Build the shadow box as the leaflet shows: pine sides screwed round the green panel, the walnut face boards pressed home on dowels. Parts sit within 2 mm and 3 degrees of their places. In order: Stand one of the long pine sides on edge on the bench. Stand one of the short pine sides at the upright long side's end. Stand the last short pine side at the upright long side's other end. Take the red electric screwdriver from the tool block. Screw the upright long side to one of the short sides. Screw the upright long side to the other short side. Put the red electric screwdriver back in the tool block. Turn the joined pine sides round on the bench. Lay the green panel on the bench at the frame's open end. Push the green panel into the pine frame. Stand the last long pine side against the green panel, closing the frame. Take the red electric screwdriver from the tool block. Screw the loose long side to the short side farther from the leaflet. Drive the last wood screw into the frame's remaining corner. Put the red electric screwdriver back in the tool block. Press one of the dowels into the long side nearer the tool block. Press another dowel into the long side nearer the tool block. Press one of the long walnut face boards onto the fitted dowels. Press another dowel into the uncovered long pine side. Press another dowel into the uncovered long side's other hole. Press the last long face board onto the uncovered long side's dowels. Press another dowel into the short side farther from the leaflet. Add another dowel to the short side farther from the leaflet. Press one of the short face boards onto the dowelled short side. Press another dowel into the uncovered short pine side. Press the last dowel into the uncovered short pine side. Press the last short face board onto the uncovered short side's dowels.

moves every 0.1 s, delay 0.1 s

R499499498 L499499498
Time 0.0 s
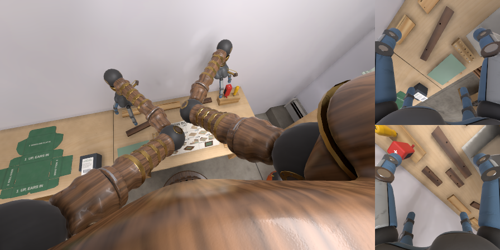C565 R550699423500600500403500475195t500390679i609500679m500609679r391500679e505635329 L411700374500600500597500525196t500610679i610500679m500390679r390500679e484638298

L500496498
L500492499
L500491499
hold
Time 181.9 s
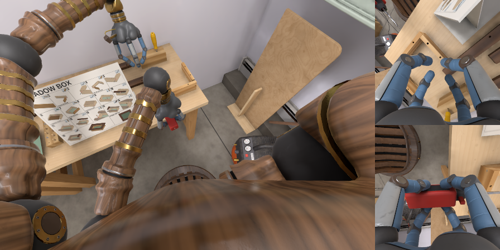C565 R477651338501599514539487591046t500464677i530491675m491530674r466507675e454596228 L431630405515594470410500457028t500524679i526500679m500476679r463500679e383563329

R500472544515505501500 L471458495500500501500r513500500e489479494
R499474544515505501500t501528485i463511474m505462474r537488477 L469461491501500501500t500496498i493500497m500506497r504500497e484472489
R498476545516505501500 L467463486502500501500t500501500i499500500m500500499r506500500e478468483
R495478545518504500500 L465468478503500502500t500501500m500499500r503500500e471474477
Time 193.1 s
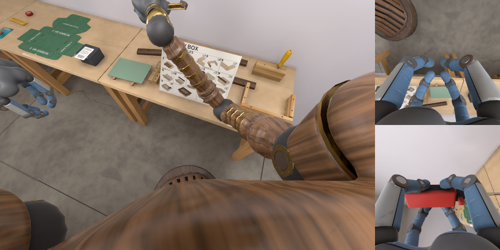C565 R462568428474502597429567480046t500464677i530491675m490529673r466507675e545645336 L375604317500600500410500457028t500523679i523500679m500477678r476500679e328543224

Rt501528486
Rt501528486
Rt501528485r538487475
Rt501528485
Rt501528485
R498507498500502500500t501528485
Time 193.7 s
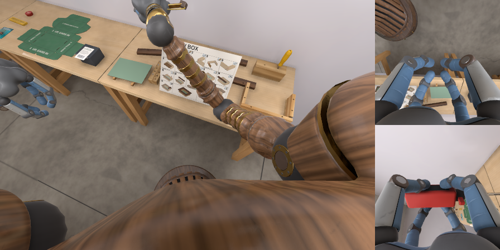C565 R462568428474501597429567480046t500464677i530491675m490529673r466506675e545644336 L375604317500600500410500457028t500523679i523500679m500477678r476500679e328543224

R494519497500504500500t501528485
R489532496500506500500t501528485
R486540496500508500500t501528485
R484545496500509500500t501528485
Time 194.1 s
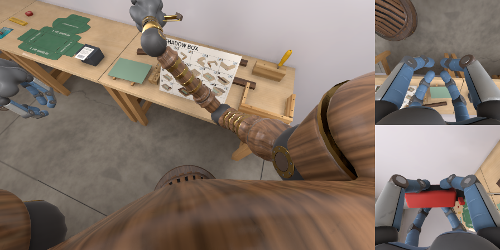C565 R457581427483502598427567486046t500464677i530491675m490529673r466506675e541650329 L374604317500600500410500457028t500523679i523500679m500477678r476500679e328543224

R484545495500509500500t501528485
R485545495500509501500t501528485
R485546496500509501500t501528485
R485545496500508500500t501528485
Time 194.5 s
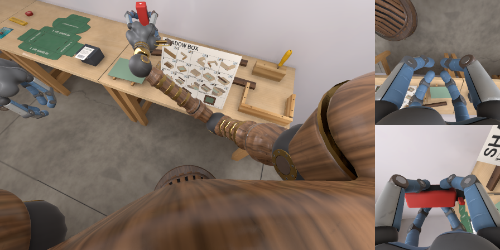C565 R450602426497501600426567497046t500464677i530491675m490529673r466506675e536654321 L375604317500600500410500457028t500523679i523500679m500477678r476500679e328543224

R485544496500508500500t501528485
R488541496500507500500t501528485
R492538497500505500500t501528485
R496535498499503500500t501528485
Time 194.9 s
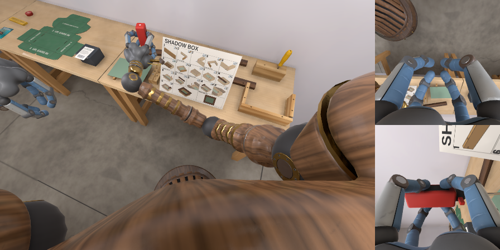C565 R445621425507501600426567505046t500464677i530491675m490529673r466506675e531655318 L375604317500600500410500457028t500523679i523500679m500477678r476500679e329543224

R498531499t501528485
R500525499t501528485
R501519499500500500500t501528485
R501511499t501528485
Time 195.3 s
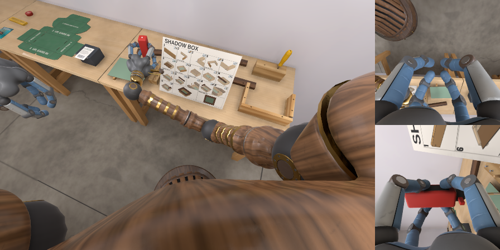C565 R444632425508501600426567505046t500464677i530491675m490529673r466507675e531657315 L375604317500600500410500457028t500523679i523500679m500477678r476500679e328543224

Rt501528485i463510474
Rt501528485
Rt501528485
Rt501528485
R502499500t501528485
R503501501t501528485
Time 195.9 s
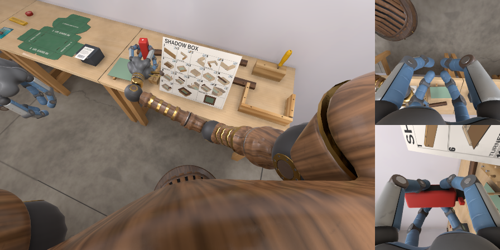C565 R444635424508501600426567505046t500464677i530491675m490529673r466506675e532657314 L375604317500600500410500457028t500523679i523500679m500477678r476500679e328543224

R504502501t501528485
R504503501t501528485
R502503500t501528485
R501503500t501528485
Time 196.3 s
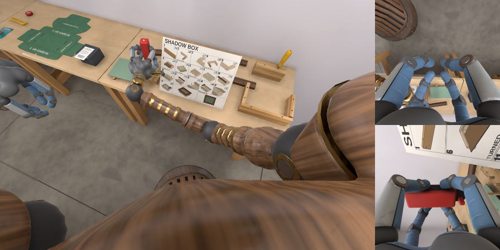C565 R445636425508501600426567505046t500464677i530491675m490529673r466506675e532658314 L375604317500600500410500457028t500523679i523500679m500477678r476500679e328543224

R501502499t501528485
R501502499t501528485
R501502499t501528485
R501502499t501528485
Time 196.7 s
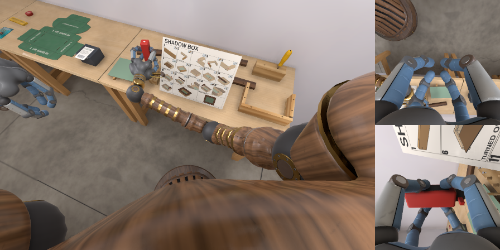C565 R445638426508501600426567505045t500464677i530491675m490529673r466506675e532658314 L375604317500600500410500457028t500523679i523500679m500477678r476500679e328543225

Rt501528485
Rt501529485i464510475
Rt501529486
Rt501529486
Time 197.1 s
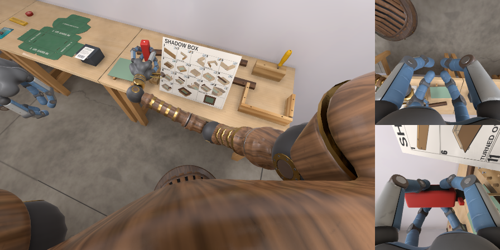C565 R445638426508501600426567505045t500463677i530491675m490529673r466506675e532658314 L375604317500600500410500457028t500523679i523500679m500477678r476500679e328543225

Rt501529485
Rt501529485m508464475
Rt501529485
Rt501529485
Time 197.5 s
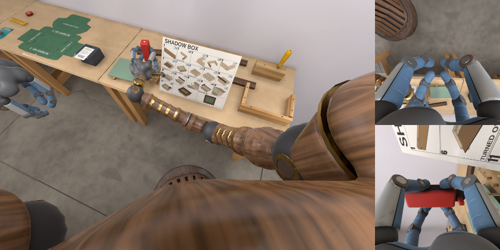C565 R445638426508501600426567505045t500463677i530491675m490528673r466506675e532658314 L375604317500600500410500457028t500523679i523500679m500477678r476500679e328543225

Rt501529485
R502500499t501529485
R502498499t501529485
R501496499t501529485
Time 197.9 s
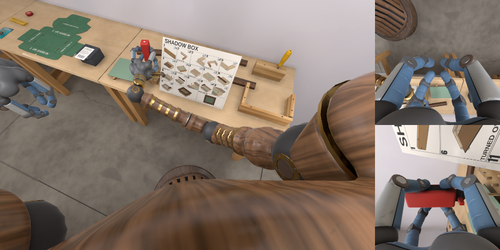C565 R445638426508501600426567505046t500463677i530491675m490529673r466506675e532658314 L375604317500600500410500457028t500523679i523500679m500477678r476500679e328543225

R501493499t501529485
R501489499t501529485e499495508
R501485499t501529485
R502483499t501529485
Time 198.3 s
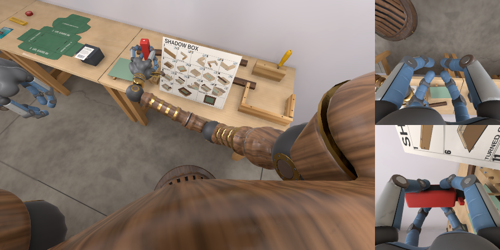C565 R445636425508501600426567505046t500463677i530491675m490529673r466506675e532657315 L375604317500600500410500457028t500523679i523500679m500477678r476500679e328543224

R502481499t501529485
R502481500t501529485
R501484500t501529485
R501488499t501529485
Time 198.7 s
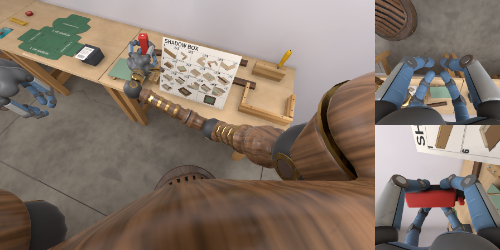C565 R445628426508502600426567505046t500463677i530491675m490529673r466506675e532656317 L375604317500600500410500457028t500523679i523500679m500477678r476500679e328543224

Rt501529485
Rt501529485
Rt501529485
Rt501529485
